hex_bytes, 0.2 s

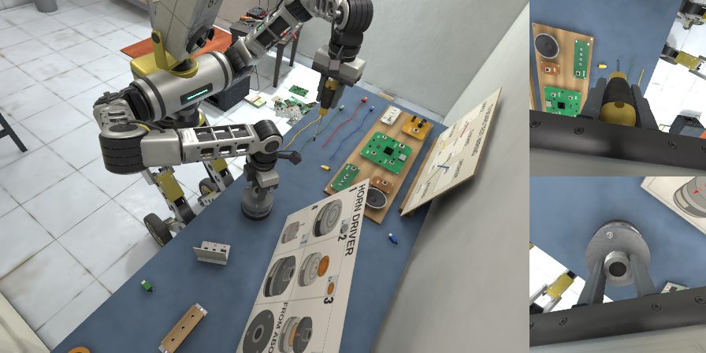R 49 663 493, 0 100 0, 38 0 -92, 33. L 209 446 642, 0 100 0, -81 0 59, 32. Base. Camera 1538, 8 77 64, 99 -10 0

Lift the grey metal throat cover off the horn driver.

85F78776C800800800C87800800800800800800D71800800800
